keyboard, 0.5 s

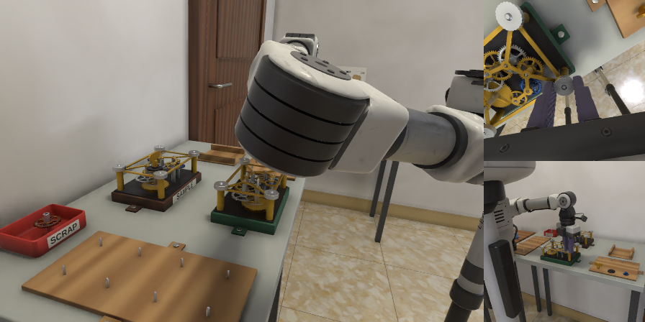R 107 210 615, -1 100 0, 62 0 78, 24. Base. Camera 294, 2 33 94, 100 -6 0

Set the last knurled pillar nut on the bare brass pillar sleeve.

> e32 z15
